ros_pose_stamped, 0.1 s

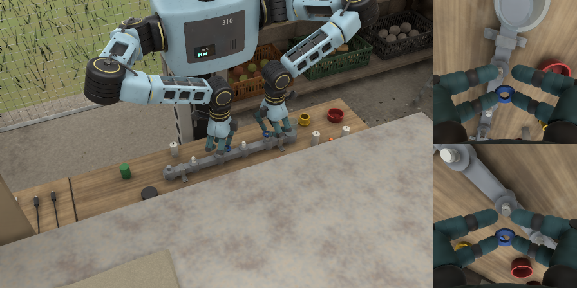R 340 -78 870, 1 0 -100, -74 67 -1, 12, tips 19 -14 109, 19 14 109, -19 15 110, -19 -15 109. L 340 96 874, 0 0 -100, 97 24 0, 12, tips 19 14 109, 19 -14 109, -19 -15 110, -19 15 110. Base. Camera 1184 -390 1783, -67 24 -70, 36 93 -3
right_pose: {position: {x: 0.3404, y: -0.0781, z: 0.8698}, orientation: {x: -0.406, y: 0.914, z: -0.003, w: 0.004}}
right_gripper: {position: 0.0118}
right_thumb: {thumb_x: 0.0186, thumb_y: -0.0143, thumb_z: 0.1090}
right_index: {index_x: 0.0186, index_y: 0.0137, index_z: 0.1089}
right_middle: {middle_x: -0.0186, middle_y: 0.0154, middle_z: 0.1096}
right_ring: {ring_x: -0.0186, ring_y: -0.0154, ring_z: 0.1094}
left_pose: {position: {x: 0.3401, y: 0.0963, z: 0.8736}, orientation: {x: -0.616, y: -0.788, z: 0.000, w: 0.000}}
left_gripper: {position: 0.0120}
left_thumb: {thumb_x: 0.0186, thumb_y: 0.0141, thumb_z: 0.1091}
left_index: {index_x: 0.0186, index_y: -0.0141, index_z: 0.1093}
left_middle: {middle_x: -0.0186, middle_y: -0.0153, middle_z: 0.1098}
left_ring: {ring_x: -0.0186, ring_y: 0.0155, ring_z: 0.1096}
base: {forward: 0.0000, left: 0.0000, turn_left: 0.000}

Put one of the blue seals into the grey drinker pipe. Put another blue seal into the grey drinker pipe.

right_pose: {position: {x: 0.3397, y: -0.0798, z: 0.8696}, orientation: {x: -0.406, y: 0.914, z: -0.002, w: 0.005}}
right_gripper: {position: 0.0120}
right_thumb: {thumb_x: 0.0186, thumb_y: -0.0144, thumb_z: 0.1091}
right_index: {index_x: 0.0186, index_y: 0.0139, index_z: 0.1090}
right_middle: {middle_x: -0.0186, middle_y: 0.0063, middle_z: 0.1036}
right_ring: {ring_x: -0.0186, ring_y: -0.0069, ring_z: 0.1044}
left_pose: {position: {x: 0.3397, y: 0.0947, z: 0.8740}, orientation: {x: -0.616, y: -0.788, z: 0.000, w: -0.001}}
left_gripper: {position: 0.0119}
left_thumb: {thumb_x: 0.0186, thumb_y: 0.0144, thumb_z: 0.1091}
left_index: {index_x: 0.0186, index_y: -0.0143, index_z: 0.1094}
left_middle: {middle_x: -0.0186, middle_y: -0.0063, middle_z: 0.1028}
left_ring: {ring_x: -0.0186, ring_y: 0.0065, ring_z: 0.1037}
base: {forward: -0.0139, left: -0.0066, turn_left: 0.000}
